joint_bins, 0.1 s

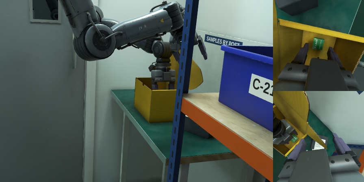R joints 18 10 -19 98 -41 -67 7, 591 -90 280, 59 22 -78, 72 -58 38, 88. L joints 32 -3 -22 46 -50 -63 -20, 532 17 86, 2 -22 -98, -100 -2 -1, 63. Torso joints 626. Base. Camera 23 -1136 467, 30 91 -27, 95 -30 7

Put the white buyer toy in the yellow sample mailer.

128 128 128 128 128 128 128 239 117 131 146 150 116 126 143 170 128 128 128 128
